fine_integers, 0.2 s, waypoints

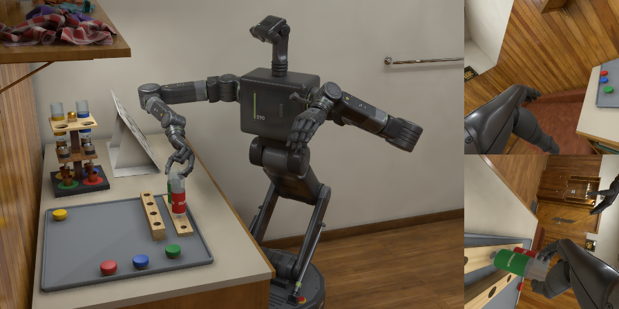R 547 -128 973, 84 4 -55, -4 100 0, 39, tips 15 19 124, 24 74 126, 6 74 125, -10 40 63, -21 40 56. L 497 289 1135, 50 0 -87, -87 0 -50, 96, tips 15 12 123, 21 -106 124, 4 -106 125, -13 -107 122, -28 -104 102. Base. Camera 1766 796 1665, -80 -46 -38, -50 86 1
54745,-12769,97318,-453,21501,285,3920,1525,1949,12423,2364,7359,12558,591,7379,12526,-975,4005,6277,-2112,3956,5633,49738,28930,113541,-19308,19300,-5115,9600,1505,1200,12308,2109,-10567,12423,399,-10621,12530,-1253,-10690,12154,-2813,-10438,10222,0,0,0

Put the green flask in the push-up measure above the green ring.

54747,-12753,97365,-454,21498,287,2420,1723,4121,11930,2263,6162,12362,544,6185,12226,-977,4008,6050,-2058,4007,5473,49735,28932,113540,-19294,19295,-5103,9600,1505,1200,12308,2108,-10565,12424,400,-10619,12530,-1253,-10691,12154,-2813,-10437,10222,-15,6,3
